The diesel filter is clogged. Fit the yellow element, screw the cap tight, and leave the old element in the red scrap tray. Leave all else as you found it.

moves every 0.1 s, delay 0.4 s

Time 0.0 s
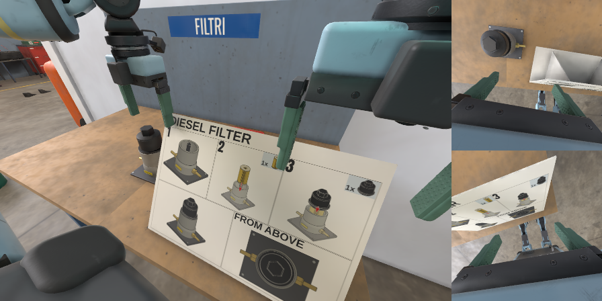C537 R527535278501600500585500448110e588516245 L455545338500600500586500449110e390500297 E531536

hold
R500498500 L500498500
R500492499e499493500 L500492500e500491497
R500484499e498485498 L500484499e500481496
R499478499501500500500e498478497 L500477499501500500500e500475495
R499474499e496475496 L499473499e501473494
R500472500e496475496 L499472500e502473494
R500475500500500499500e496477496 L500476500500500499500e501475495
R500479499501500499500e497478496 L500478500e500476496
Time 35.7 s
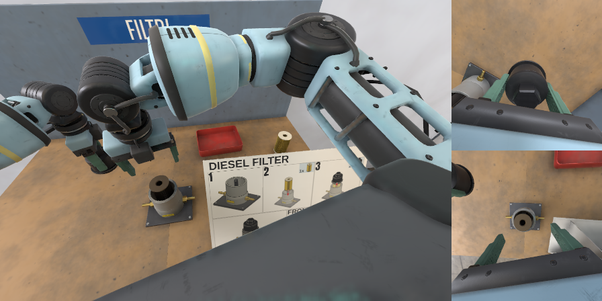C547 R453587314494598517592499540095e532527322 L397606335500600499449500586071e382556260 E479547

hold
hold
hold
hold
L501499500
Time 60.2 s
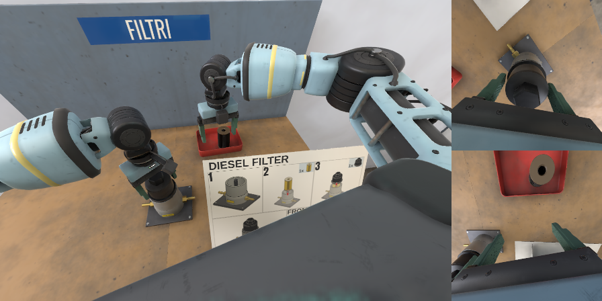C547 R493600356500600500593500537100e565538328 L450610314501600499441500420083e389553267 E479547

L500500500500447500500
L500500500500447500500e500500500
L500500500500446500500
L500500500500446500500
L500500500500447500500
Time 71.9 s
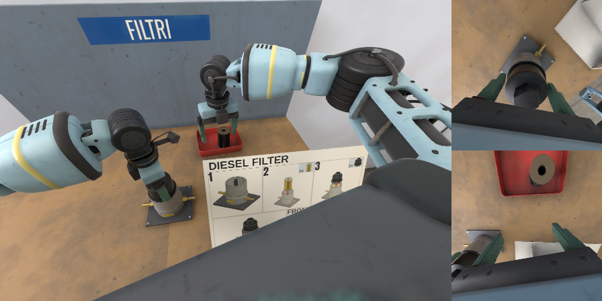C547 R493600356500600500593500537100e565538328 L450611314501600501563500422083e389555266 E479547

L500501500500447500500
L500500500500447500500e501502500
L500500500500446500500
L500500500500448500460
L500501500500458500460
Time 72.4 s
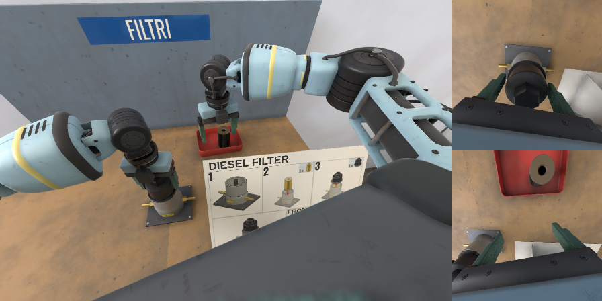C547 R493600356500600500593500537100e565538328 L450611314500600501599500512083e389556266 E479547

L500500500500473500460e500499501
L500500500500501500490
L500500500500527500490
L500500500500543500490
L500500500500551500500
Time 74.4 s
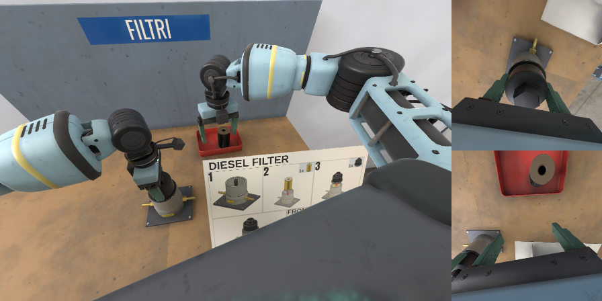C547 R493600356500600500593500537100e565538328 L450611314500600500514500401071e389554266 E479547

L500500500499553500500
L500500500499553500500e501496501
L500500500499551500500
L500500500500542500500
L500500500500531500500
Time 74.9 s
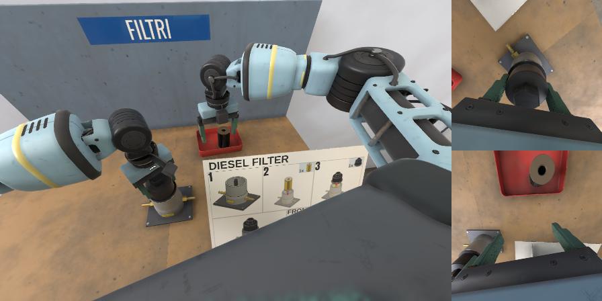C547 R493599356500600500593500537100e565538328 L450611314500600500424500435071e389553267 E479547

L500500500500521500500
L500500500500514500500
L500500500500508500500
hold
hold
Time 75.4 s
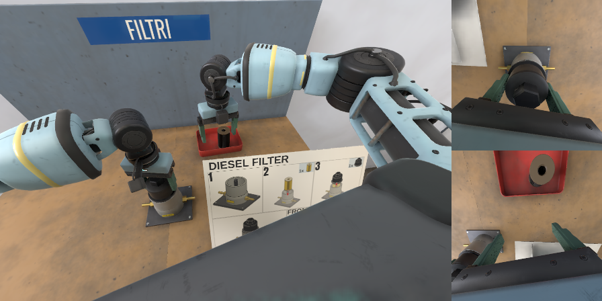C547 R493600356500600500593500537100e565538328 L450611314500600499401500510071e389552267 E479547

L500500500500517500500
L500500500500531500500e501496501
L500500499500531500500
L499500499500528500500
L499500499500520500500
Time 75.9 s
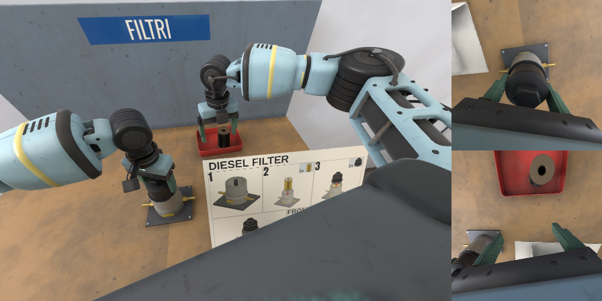C547 R493600356500600500593500537100e565538328 L450611314500600499402500521071e389552267 E479547

L500500500500513500500
L500499500500507500500
hold
hold
hold
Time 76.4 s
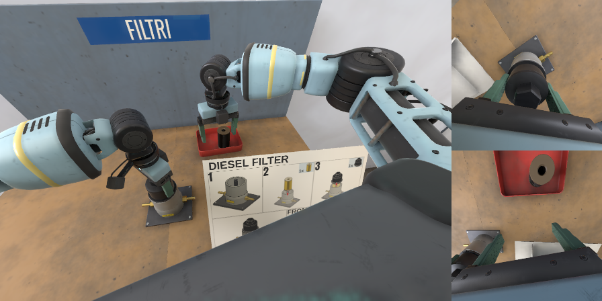C547 R493600356500600500593500537100e565538328 L450611314500600500421500562071e389552267 E479547

hold
hold
L499499500
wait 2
L499498500500503500514
hold
L500499500
hold
L500496500
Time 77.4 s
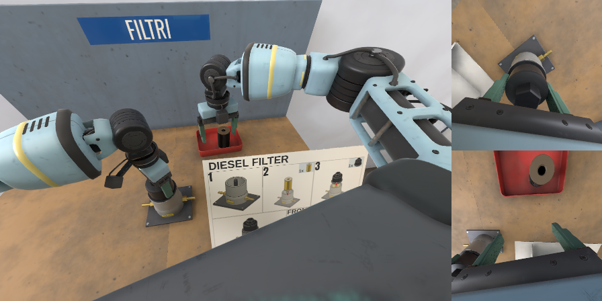C547 R493600356500600500593500537100e565538328 L450611314499600500424500565071e389552267 E479547

L500488500
L500478500
L500469500
L499463496500500500525
L498462489e495477495
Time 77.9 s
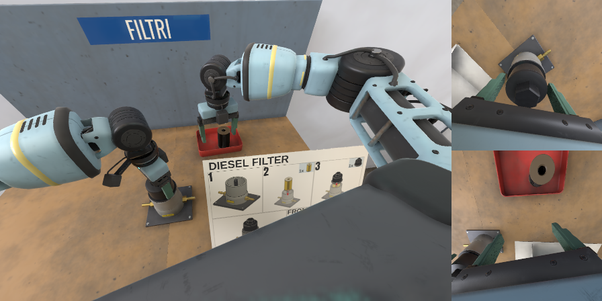C547 R493600356500600500593500537100e565538328 L450609314499600500425500567085e389551267 E479547

L498463482
L498462478
L498463478
L499467480
L499479484
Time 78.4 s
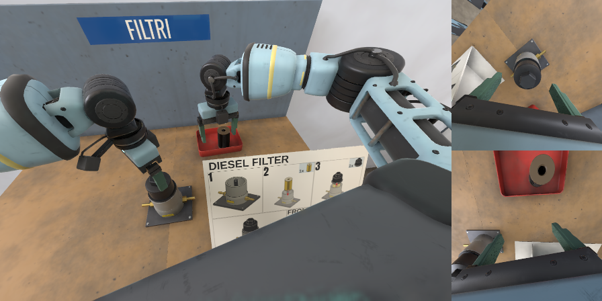C547 R493600356500600500593500537100e565538328 L449593312500600500425500567099e388542265 E479547

L500495488
L500504493
hold
hold
L500500500
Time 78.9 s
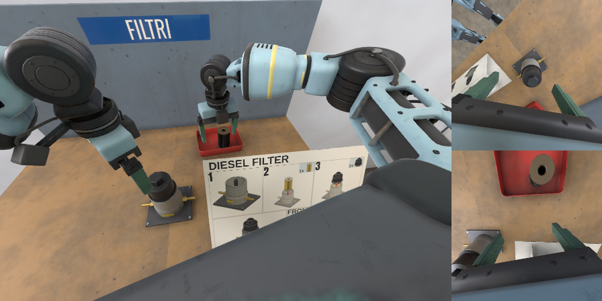C547 R493599356500600500593500537100e565538328 L448576300500600500425500567110e384534261 E479547

hold
hold
hold
L500501500
hold
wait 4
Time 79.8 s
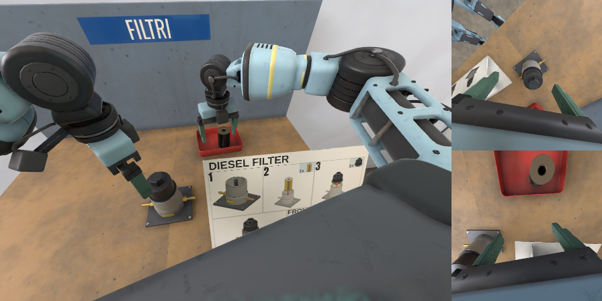C547 R493599356500600500593500537100e565538328 L448577299500600500425500567110e383534260 E479547

hold
hold
hold
hold
hold
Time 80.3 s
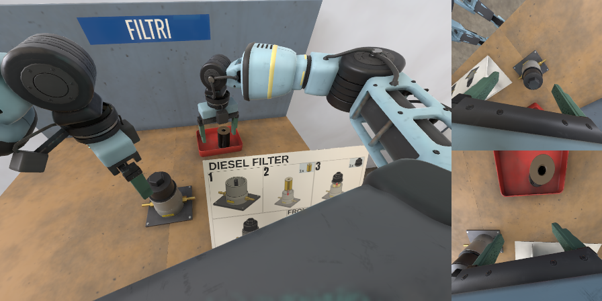C547 R493599356500600500593500537100e565538328 L448577299500600500425500567110e383534260 E479547

hold
hold
hold
hold
hold
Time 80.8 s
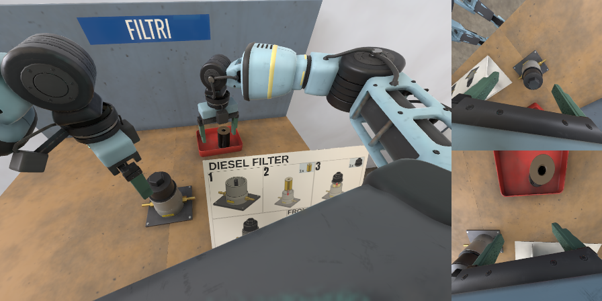C547 R493599356500600500593500537100e565538328 L448577299500600500425500567110e383534260 E479547

done
